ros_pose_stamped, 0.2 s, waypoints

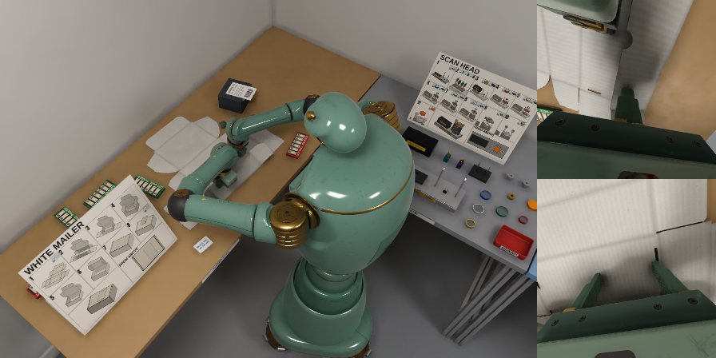R 530 -43 877, 21 0 -98, 0 -100 0, 86. L 475 93 901, 22 0 -98, -98 0 -22, 0. Base. Camera -291 766 2301, 37 -46 -81, -78 -62 0
right_pose: {position: {x: 0.5301, y: -0.0430, z: 0.8766}, orientation: {x: -0.994, y: -0.001, z: -0.108, w: 0.000}}
right_gripper: {position: 0.0858}
left_pose: {position: {x: 0.4749, y: 0.0927, z: 0.9008}, orientation: {x: -0.702, y: 0.703, z: -0.079, w: 0.077}}
left_gripper: {position: 0.0000}
base: {forward: 0.0000, left: 0.0000, turn_left: 0.000}

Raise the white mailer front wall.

right_pose: {position: {x: 0.5290, y: -0.0440, z: 0.8682}, orientation: {x: -0.995, y: -0.004, z: -0.098, w: 0.003}}
left_pose: {position: {x: 0.4755, y: 0.0927, z: 0.8920}, orientation: {x: -0.703, y: 0.703, z: -0.076, w: 0.074}}
base: {forward: 0.0001, left: 0.0002, turn_left: 0.000}
